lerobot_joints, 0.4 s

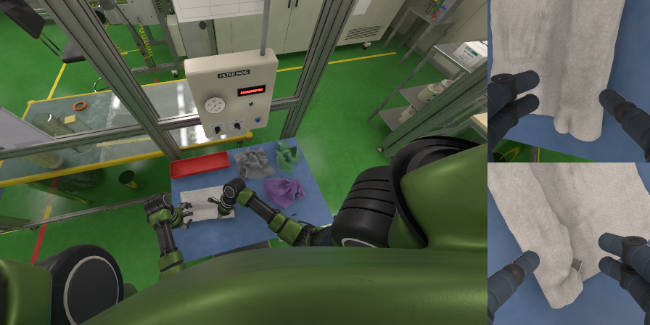R joints -38 -11 100 36 -89 58, 321 50 891, 26 22 -94, 87 -47 13, 52, tips 0 -35 146, 12 34 147, -12 34 147. L joints 13 -19 107 6 -114 -21, 323 220 886, 28 -27 -92, -95 3 -30, 52, tips 0 36 145, 12 -34 146, -12 -34 146. Torso joints 787. Base. Camera 94 -14 1773, 45 -11 -88, -23 -97 0
{"right_j1.pos": -37.8, "right_j2.pos": -10.7, "right_j3.pos": 99.8, "right_j4.pos": 36.2, "right_j5.pos": -89.3, "right_j6.pos": 57.8, "right_grip.pos": 41, "right_thumb_x.pos": 0.0, "right_thumb_y.pos": -34.7, "right_thumb_z.pos": 145.6, "right_index_x.pos": 11.5, "right_index_y.pos": 33.9, "right_index_z.pos": 146.6, "right_middle_x.pos": -11.5, "right_middle_y.pos": 34.0, "right_middle_z.pos": 146.5, "left_j1.pos": 12.9, "left_j2.pos": -19.1, "left_j3.pos": 107.2, "left_j4.pos": 5.9, "left_j5.pos": -113.5, "left_j6.pos": -20.6, "left_grip.pos": 41, "left_thumb_x.pos": 0.0, "left_thumb_y.pos": 35.7, "left_thumb_z.pos": 145.3, "left_index_x.pos": 11.5, "left_index_y.pos": -33.6, "left_index_z.pos": 146.4, "left_middle_x.pos": -11.5, "left_middle_y.pos": -33.5, "left_middle_z.pos": 146.5, "t1.pos": 786.6, "forward.pos": 0.0, "left.pos": 0.0, "turn_left.pos": 0.0}

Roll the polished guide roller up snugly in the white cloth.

{"right_j1.pos": -41.9, "right_j2.pos": -8.9, "right_j3.pos": 98.3, "right_j4.pos": 29.8, "right_j5.pos": -96.2, "right_j6.pos": 46.6, "right_grip.pos": 41, "right_thumb_x.pos": 0.0, "right_thumb_y.pos": -34.8, "right_thumb_z.pos": 145.5, "right_index_x.pos": 11.5, "right_index_y.pos": 33.8, "right_index_z.pos": 147.0, "right_middle_x.pos": -11.5, "right_middle_y.pos": 34.1, "right_middle_z.pos": 146.7, "left_j1.pos": 11.3, "left_j2.pos": -18.6, "left_j3.pos": 106.7, "left_j4.pos": 4.9, "left_j5.pos": -114.5, "left_j6.pos": -22.1, "left_grip.pos": 42, "left_thumb_x.pos": 0.0, "left_thumb_y.pos": 36.2, "left_thumb_z.pos": 145.3, "left_index_x.pos": 11.5, "left_index_y.pos": -34.5, "left_index_z.pos": 146.3, "left_middle_x.pos": -11.5, "left_middle_y.pos": -33.6, "left_middle_z.pos": 146.4, "t1.pos": 786.6, "forward.pos": 0.1, "left.pos": 0.0, "turn_left.pos": 0.0}
